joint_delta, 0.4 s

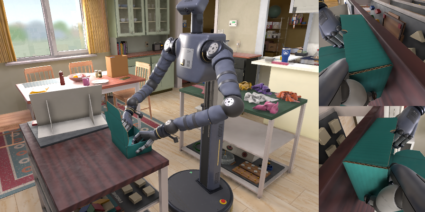R joints 19 26 -48 91 38 -27 -71, 552 -47 859, 77 2 -64, -3 100 0, 5, tips 17 41 124, 21 61 123, 4 61 126, -13 60 122, -28 60 109. L joints 31 49 -75 98 -15 -16 6, 525 164 846, 77 10 -62, -12 99 1, 3, tips 8 -38 124, 24 -56 125, 4 -57 125, -13 -57 121, -29 -57 109. Torso joints 811. Base. Camera 901 1135 1468, -44 -83 -34, -88 47 -2

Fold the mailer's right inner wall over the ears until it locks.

R466466535495416496531495t503534482i500492498m500489496r501492497l500500500 L474487519478473512503497t511464482i496516493m500507497r501506498l501502499 T499 B500500500
